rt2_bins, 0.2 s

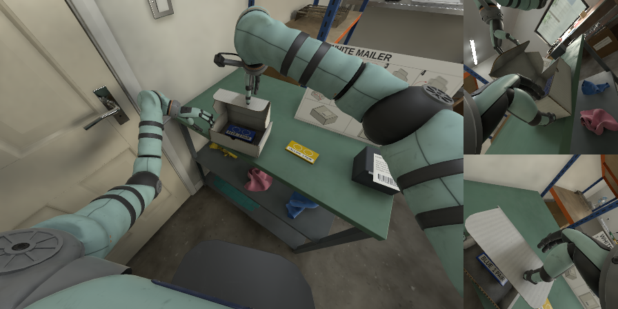R 587 61 208, -9 1 -100, 99 -9 -9, 52, tips 13 7 104, 18 70 105, 3 71 105. L 554 226 71, 11 -44 -89, -21 87 -45, 40, tips 13 -13 104, 18 -65 105, 4 -66 105. Base. Camera 139 17 500, 57 15 -81, 21 -98 -3

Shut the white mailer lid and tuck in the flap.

0 121 130 119 127 118 128 94 128 128 128 128 128 128 128 128 128 128 128 128 128 128 128 175 128 128 128 128 128 128 128 128 128 128 128 128
